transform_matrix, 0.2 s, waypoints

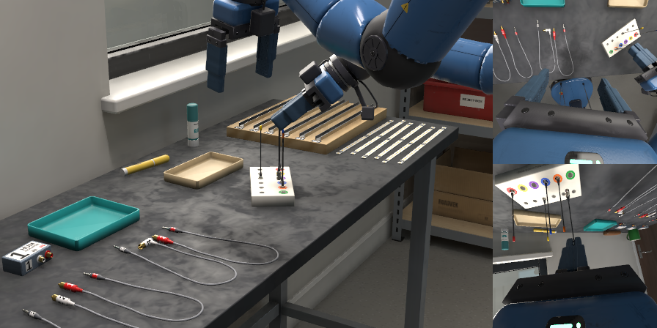R 549 -276 159, 72 28 -63, -36 93 -1, 3. L 541 -70 289, 14 -11 -98, -39 -92 5, 94. Camera 62 1073 582, 36 -87 -33, -93 -38 0
right matrix: -0.588 -0.363 0.723 0.549 -0.234 0.932 0.277 -0.276 -0.774 -0.006 -0.633 0.159; gripper: 0.003
left matrix: 0.911 -0.389 0.138 0.541 -0.376 -0.920 -0.112 -0.070 0.171 0.050 -0.984 0.289; gripper: 0.094

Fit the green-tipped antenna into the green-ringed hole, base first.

right matrix: -0.587 -0.365 0.723 0.537 -0.233 0.931 0.281 -0.270 -0.776 -0.004 -0.631 0.147; gripper: 0.000
left matrix: 0.911 -0.389 0.139 0.541 -0.376 -0.920 -0.112 -0.071 0.171 0.050 -0.984 0.288
